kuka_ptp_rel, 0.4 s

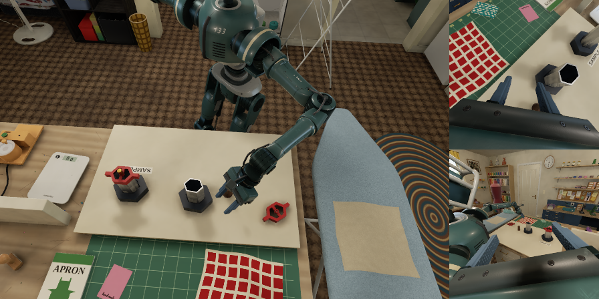R joints -4 77 55 119 -26 69 -43, 288 -261 515, 27 96 -12, 94 -24 24, 110. L joints 62 85 -58 84 -82 60 -18, 507 538 194, 56 -14 -82, -24 -97 0, 51. Torso joints 464. Base. Camera 716 764 980, -37 -40 -84, -76 65 2

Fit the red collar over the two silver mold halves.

L: PTP_REL {A1 -4.21, A2 7.69, A3 -2.99, A4 6.33, A5 -6.88, A6 -7.92, A7 18.93}
L: GRIP(60.0)
